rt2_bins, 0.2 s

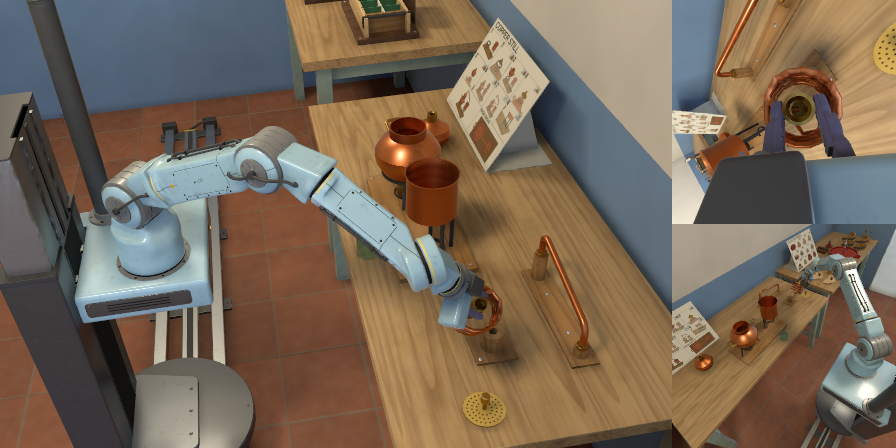R 706 -374 185, 65 19 -74, -42 -72 -56, 29. Base. Camera 335 -1336 1176, 9 78 -62, 99 -15 -6

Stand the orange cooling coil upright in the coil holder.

0 134 136 134 103 124 144 183 128 128 128
